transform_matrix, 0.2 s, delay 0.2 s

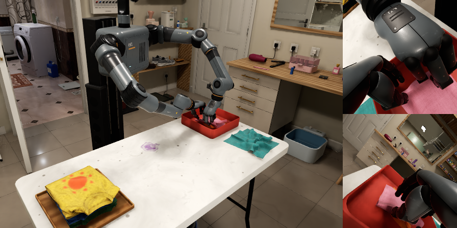R 465 151 66, 22 34 -91, 29 87 40, 24, tips 17 27 124, 25 67 125, 6 67 124, -13 40 67. L 543 119 67, 10 38 -92, 34 85 39, 24, tips 17 -27 123, 25 -67 124, 6 -67 124, -13 -40 67. Base. Camera 888 -1196 735, -37 82 -43, 90 43 4
right matrix: -0.929 0.295 0.222 0.465 0.357 0.869 0.341 0.151 -0.093 0.396 -0.913 0.066; gripper: 0.024; thumb: 0.017 0.027 0.124; index: 0.025 0.067 0.125; middle: 0.006 0.067 0.124; ring: -0.013 0.040 0.067
left matrix: -0.933 0.343 0.104 0.543 0.356 0.854 0.380 0.119 0.041 0.392 -0.919 0.067; gripper: 0.024; thumb: 0.017 -0.027 0.123; index: 0.025 -0.067 0.124; middle: 0.006 -0.067 0.124; ring: -0.013 -0.040 0.067
base: 0.000 0.000 0.000

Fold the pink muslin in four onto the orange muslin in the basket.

right matrix: -0.931 0.320 0.177 0.463 0.353 0.913 0.206 0.145 -0.096 0.254 -0.962 0.095; gripper: 0.026; thumb: 0.017 0.025 0.124; middle: 0.006 0.068 0.124
left matrix: -0.933 0.354 0.061 0.541 0.357 0.898 0.258 0.116 0.037 0.262 -0.964 0.097; gripper: 0.027; thumb: 0.016 -0.025 0.123; index: 0.025 -0.068 0.124; middle: 0.006 -0.068 0.124
